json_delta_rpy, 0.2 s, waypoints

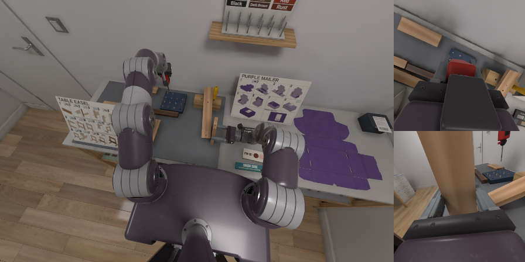R 430 -21 120, 1 100 0, 100 -1 0, 70. L 703 326 263, 51 14 -85, 24 -97 -1, 46. Base. Head 10 62. Camera 8 12 918, 46 8 -88, 17 -99 0

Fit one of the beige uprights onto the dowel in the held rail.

{"right": {"position": {"x": 0.2, "y": -0.3, "z": 0.0}, "rotation": {"roll": 0.1, "pitch": 0.1, "yaw": 0.0}, "grip": 0.63}, "left": {"position": {"x": 1.2, "y": -46.0, "z": 12.3}, "rotation": {"roll": -0.1, "pitch": 0.6, "yaw": -2.1}, "grip": 0.38}, "base": {"forward": -0.1, "left": 0.1, "turn_left": 0.0}, "head": {"pan": 0.1, "tilt": 0.0}}
